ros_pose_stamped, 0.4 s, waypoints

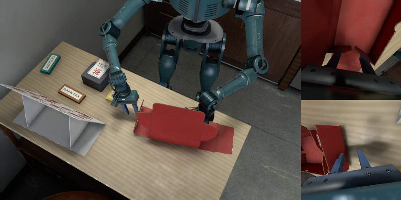R 538 -206 54, 17 32 -93, 8 -95 -31, 40. L 551 124 80, 2 -2 -100, -100 -8 -2, 56. Base. Camera 1303 65 1314, -56 -13 -82, -25 97 1
right_pose: {position: {x: 0.5381, y: -0.2063, z: 0.0535}, orientation: {x: -0.982, y: -0.026, z: -0.091, w: 0.163}}
right_gripper: {position: 0.0400}
left_pose: {position: {x: 0.5513, y: 0.1240, z: 0.0798}, orientation: {x: 0.735, y: -0.677, z: 0.015, w: 0.000}}
left_gripper: {position: 0.0559}
base: {forward: 0.0000, left: 0.0000, turn_left: 0.000}

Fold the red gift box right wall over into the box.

right_pose: {position: {x: 0.5715, y: -0.2369, z: 0.0954}, orientation: {x: -0.972, y: -0.047, z: -0.068, w: 0.218}}
right_gripper: {position: 0.0572}
left_pose: {position: {x: 0.5500, y: 0.1240, z: 0.0692}, orientation: {x: 0.735, y: -0.678, z: 0.011, w: 0.004}}
left_gripper: {position: 0.0560}
